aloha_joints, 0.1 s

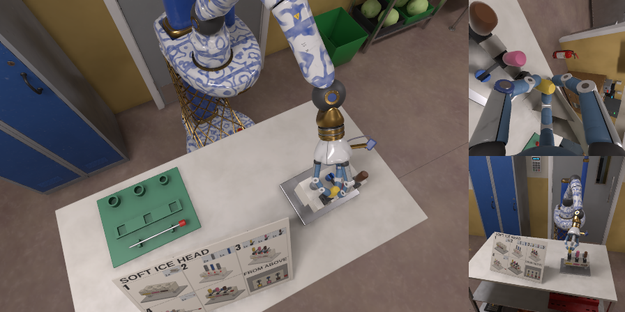R joints -7 33 -3 93 -58 18 120, 727 -11 224, 69 -22 -69, 23 -84 50, 21, tips 0 -19 146, 15 9 146, -16 9 146. Torso joints 577. Base. Camera 747 -327 886, -34 20 -92, 54 84 -2
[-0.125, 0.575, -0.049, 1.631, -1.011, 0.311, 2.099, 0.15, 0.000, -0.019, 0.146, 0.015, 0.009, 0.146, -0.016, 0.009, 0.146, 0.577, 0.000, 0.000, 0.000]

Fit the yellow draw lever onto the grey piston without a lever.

[-0.161, 0.594, -0.096, 1.644, -1.043, 0.280, 2.153, 0.05, 0.000, -0.004, 0.139, 0.000, 0.001, 0.138, 0.001, -0.003, 0.136, 0.577, 0.000, 0.000, 0.000]
